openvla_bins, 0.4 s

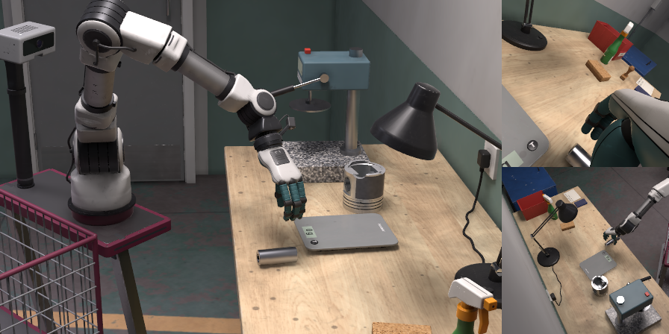R 85 91 1872, 4 93 37, 45 32 -83, 58, tips 15 10 124, 21 83 125, 4 84 125, -12 84 122. Camera 894, 1 -93 -37

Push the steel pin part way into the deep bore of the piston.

111 156 109 138 164 119 154 128 128 128 128 128 128 128 128 128 128 128 128
